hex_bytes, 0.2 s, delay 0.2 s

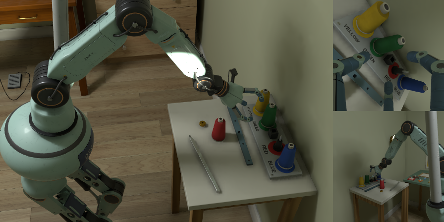R 315 1064 1086, 76 64 10, 43 -39 -82, 74, tips 0 -45 147, 39 22 147, -39 23 147. Base. Camera 1198, 0 71 71, 100 0 0

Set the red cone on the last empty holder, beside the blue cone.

6C17906857DA7EC818797800800800800800800800800800800800800
